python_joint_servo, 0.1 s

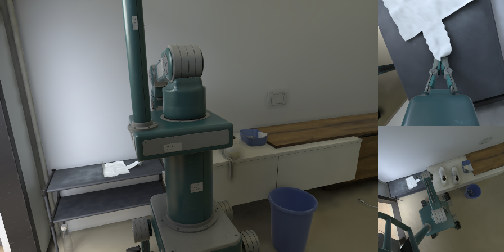R joints -1 94 68 -99 -33 -149, 555 118 448, 16 54 -82, 96 -27 1, 0. Base. Camera -796 236 1052, 92 -28 -29, -30 -95 -3
arm.servo_j([-0.017, 1.647, 1.188, -1.731, -0.582, -2.601])
arm.gripper.move(0.000)
base.move(0.000, 0.000, 0.000)

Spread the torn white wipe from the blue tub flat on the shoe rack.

arm.servo_j([-0.016, 1.648, 1.189, -1.722, -0.588, -2.610])
arm.gripper.move(0.025)
